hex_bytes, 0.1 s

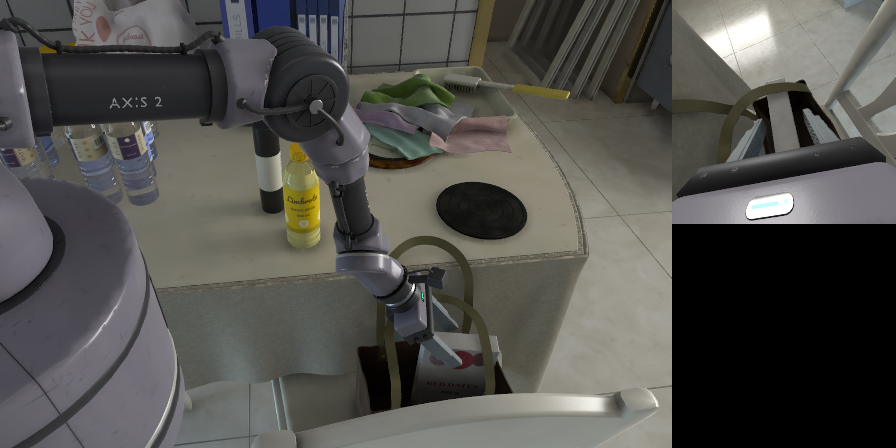R 203 755 541, 62 78 -6, -9 0 -100, 65. Camera 1450, 0 66 75, 100 0 0

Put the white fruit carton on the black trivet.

7F27FC86E80080080068A
